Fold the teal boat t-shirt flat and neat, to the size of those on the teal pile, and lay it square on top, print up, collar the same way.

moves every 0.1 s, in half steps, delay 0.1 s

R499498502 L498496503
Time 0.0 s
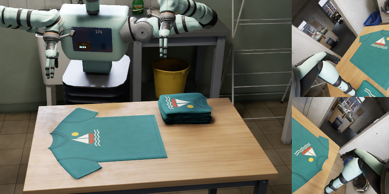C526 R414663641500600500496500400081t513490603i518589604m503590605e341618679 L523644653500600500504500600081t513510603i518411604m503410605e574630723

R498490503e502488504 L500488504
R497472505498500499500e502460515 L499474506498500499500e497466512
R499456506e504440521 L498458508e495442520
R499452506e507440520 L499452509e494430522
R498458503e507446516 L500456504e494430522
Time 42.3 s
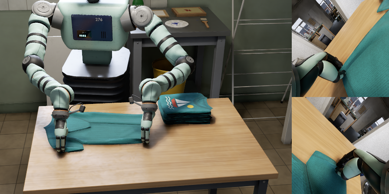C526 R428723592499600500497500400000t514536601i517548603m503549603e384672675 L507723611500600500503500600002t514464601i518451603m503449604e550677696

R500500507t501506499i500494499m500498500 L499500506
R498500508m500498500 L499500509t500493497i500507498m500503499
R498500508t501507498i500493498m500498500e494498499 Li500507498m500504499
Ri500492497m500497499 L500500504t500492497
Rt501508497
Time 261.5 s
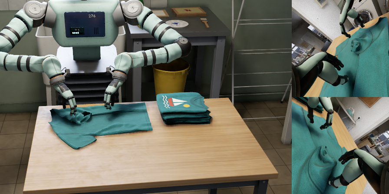C526 R425711646501600499566499425056t512505604i518574605m503574606e337666682 L466711659496599488541513590026t513479604i518441605m503440605e546663716

R505516503 L444510511494532506500i500503500m500504500
R504516500 L446514512492530505500t500497500i500504500m500505500
R504514500 L453514512492526505500t500495500i500504500m500505500
R503514502 L466512510495518504500t500497500m500505500
R501512503 L477512507498512503500t500497500i500504500m500505500
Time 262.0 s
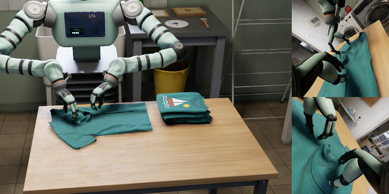C526 R427716646500600499566499425056t512505604i518574605m503574606e339669683 L452715661488598484563520575015t513474604i518447605m503447605e541667713

R501508503 L488512505499506502500t500497500i500504500m500505500
R501508503 L496510502i500504500
R499508502 L501510503t500497500i500504500
R499506502 L501510503t500497500i500504500m500504500
R499506502 L499510502t500497500i500504500m500505500
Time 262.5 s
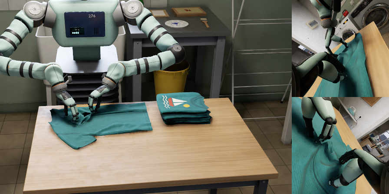C526 R427719646501600499566499425056t512505604i518574605m503574606e339671684 L450719662486598484566521572006t513471604i518452605m503453605e540670713

R499506502 L500510500t500497500i500505500m500505500
R501504503 L502508501t499497500i500505500m500505500
R501504503 L501508503t499497501i500505500m500505500
Lt499496501i500505499
Lt500496500i500505498
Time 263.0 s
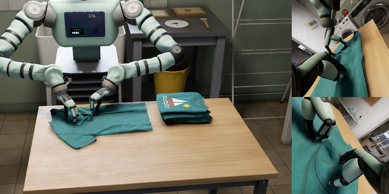C526 R427721647501600498566499425056t512505604i518574605m503574606e340672685 L450721662486598484566521572000t513467605i518458606m503460606e539672714

Lt500494500
Lt501493499i499503499m500503499
Lt501489496i499507498m501504498
Lt502481493i498513495m501506497
Rt501500500 Lt502480492i498515493m501507496
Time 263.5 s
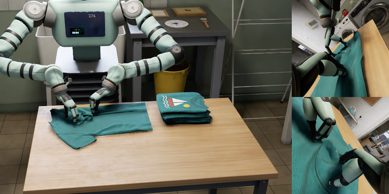C526 R427721647501600499566499425056t512505604i518574605m503574606e340672685 L450721662486598484566521572000t512463605i518457606m503462606e539672714

R502498501
hold
hold
Li499514494
hold
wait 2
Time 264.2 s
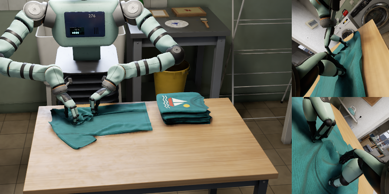C526 R427722646501600499566499425056t513505604i518574605m503574606e340672685 L450721662486598484566521572000t511461605i518459605m502463605e539672714

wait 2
R499500502t500498500i500502500m500502500
R496500502500504500500
R495498501500510500500t500497500i500503500m500503500
R492498502500512500500t500495500i500504500m501504500
R492498502500510500500
R492498502500510500500t500494500i499504500m500503500
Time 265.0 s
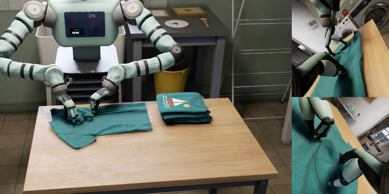C526 R426722647501600499562499421061t513503605i518577605m503576606e340673686 L450721662486598484566521572000t511461605i518459605m502463605e539672714

R492500502500510500500t500494500i500503500m500502500
R492500502500510500500t500494500m500503500
R492498502500508500500t501493499i500503500m500504500
R493498503499508502500i500503500
R492498502499508502500t500494499i500505500m500504500
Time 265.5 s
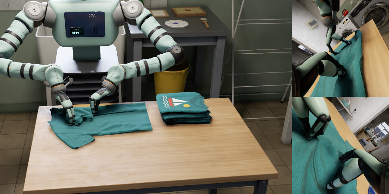C526 R424722647501600499554499416073t513495605i518581605m504581606e339675687 L450721662486598484566521572000t511461605i518459605m502463605e539672714

R492498502500508500500t500495499i500504500
R492500502500508500500t500495499i499505499m500504500
R492500502500506500500t500497499
R492498502500506500500t500496498i499504498m500504499
R493498500500506500500t499498499i500503499m500503500
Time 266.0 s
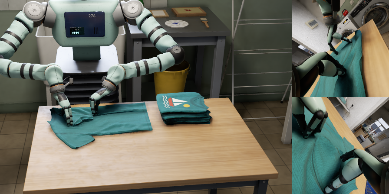C526 R422722647500600499548499412081t513489603i517588605m504586606e338676688 L450721662486598484566521572000t511461605i518459605m502463605e539672714

R495498501500506500500i500501500m500502500
Rt499500500i501500500
R499494502
R499482502t499501500
R501468503t499507502i500495501m500498500
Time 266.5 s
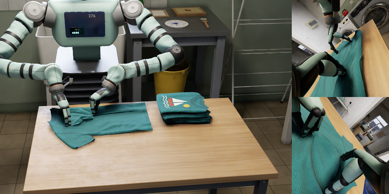C526 R420722647500600499544499410081t513487602i518589604m504589605e338676688 L450721662486598484566521572000t511461605i518459605m502463605e539672714

R505456503t500508502i500494501m500495500
R508450502
R506466501i500499500m499500500
Rm500498500
hold
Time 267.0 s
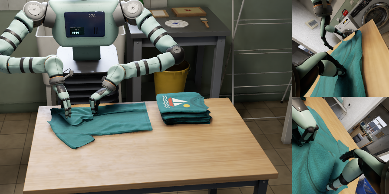C526 R422712647500600499545499410076t513495604i518583605m503585605e338672685 L450721662486598484566521572000t511461605i518459605m502463605e539672714

hold
R494486487498500499500t500502500i500498500m500497500 L500494500
R490474473t500505501i500497501m500499500 L500490500
R490472471t500502500i500498500m500498500 L500488500
R491474472498502499500t500502500i500498500m500499500 L500486500e503486490
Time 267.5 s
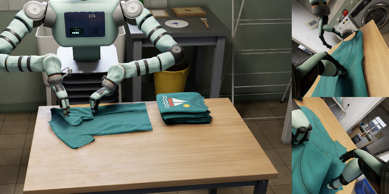C526 R420709643500600498545498411071t513498605i518581606m504582605e338670685 L450720662486598484566521572000t511461605i518459605m502463605e539672714

R491476472t500507501i500496501m500497500 L500488500
R494478471t500503500i500497500m500496500
R496484472t500501500i500499500m500499500 L497496498501498498500
R496488472498502499500t500501500i500499500 L492498493501496498500
R497492470t500499499i500501499m500498500 L487500490504492498500t502501500i499500500m501498500
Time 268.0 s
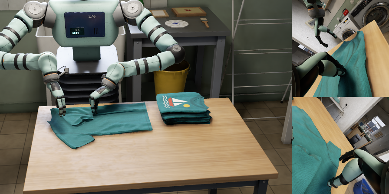C526 R419704635501600498544498410064t513502605i518578606m504579605e338666682 L450719661487598485565520573000t511461605i518459605m502463605e539670712

R500496469498502499500t500502500i500498500m500495500 L484500488505488496500t504483493i498512494m502505497
R502498469499504502500 L484502484505488496500i498513494
R505498468499506502500i500499500m500499500 L485502482504488498500
R506496466498506499500t500507500i500496500m500499500 L488502481502490497500
R506496466498506499500t500503500i500497500m500497500 L491500480502494497500t501483493
